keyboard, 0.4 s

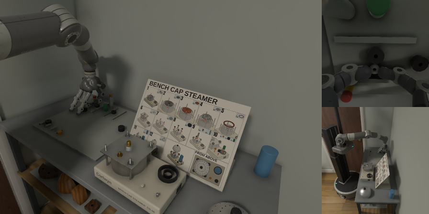R -357 529 1013, 0 100 0, -54 0 -84, 10, tips 0 -19 157, 30 120 161, 0 15 159, -30 120 161. Base. Camera 1342, 3 45 89, 100 -7 0

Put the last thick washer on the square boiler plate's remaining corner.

> r16 x10 index 0 -11 7 middle 0 -1 0 ring 0 -8 5
